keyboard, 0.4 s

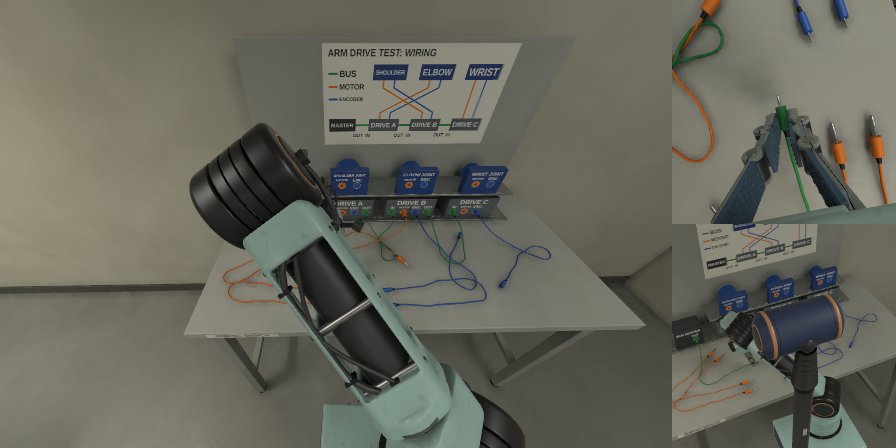R 36 599 474, 31 95 -1, -3 0 -100, 12. Base. Camera 663, 0 67 74, 100 0 0

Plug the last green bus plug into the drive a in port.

> a23 r40 w74 k2 q33 j5 x12
